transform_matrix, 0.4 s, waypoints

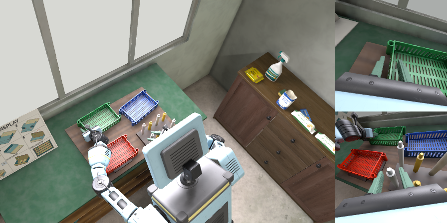R 487 -130 940, 73 38 -57, 45 -89 -1, 42. L 808 147 852, 83 3 -56, 4 -100 0, 36. Base. Camera -17 516 2545, 31 -44 -84, -64 -75 16
right matrix: 0.508 0.452 0.734 0.487 0.252 -0.892 0.375 -0.130 0.824 -0.006 -0.567 0.940; gripper: 0.042
left matrix: 0.556 0.039 0.830 0.808 0.019 -0.999 0.035 0.147 0.831 -0.004 -0.557 0.852; gripper: 0.036
base: 0.000 0.000 0.000

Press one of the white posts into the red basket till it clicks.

right matrix: 0.508 0.452 0.733 0.487 0.252 -0.892 0.375 -0.130 0.824 -0.006 -0.567 0.941; gripper: 0.002
left matrix: 0.557 0.040 0.830 0.808 0.019 -0.999 0.035 0.147 0.831 -0.003 -0.557 0.852; gripper: 0.000
